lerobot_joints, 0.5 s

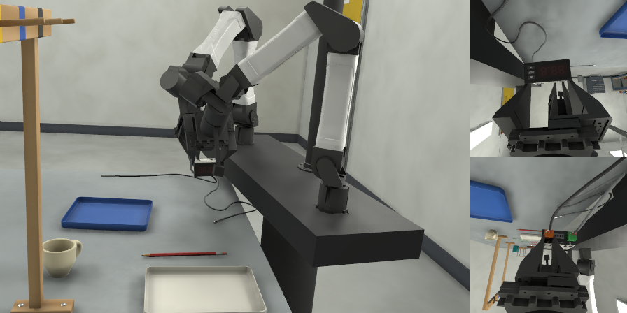R joints 39 6 126 18 57 -40, 292 -22 124, -2 69 -73, -100 2 4, 15. L joints 37 -1 133 17 51 -44, 272 38 135, -6 -74 -67, 100 -5 -3, 70. Camera 599 1205 464, -31 -92 -25, -95 30 8
{"right_j1.pos": 39.1, "right_j2.pos": 6.0, "right_j3.pos": 126.2, "right_j4.pos": 18.0, "right_j5.pos": 57.0, "right_j6.pos": -39.8, "right_grip.pos": 20, "left_j1.pos": 36.5, "left_j2.pos": -0.9, "left_j3.pos": 132.8, "left_j4.pos": 17.3, "left_j5.pos": 50.8, "left_j6.pos": -44.1, "left_grip.pos": 93}

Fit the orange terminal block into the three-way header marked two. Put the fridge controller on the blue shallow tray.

{"right_j1.pos": 39.2, "right_j2.pos": 5.9, "right_j3.pos": 126.2, "right_j4.pos": 17.9, "right_j5.pos": 56.9, "right_j6.pos": -39.7, "right_grip.pos": 42, "left_j1.pos": 36.6, "left_j2.pos": -0.9, "left_j3.pos": 132.8, "left_j4.pos": 17.3, "left_j5.pos": 50.7, "left_j6.pos": -44.0, "left_grip.pos": 84}
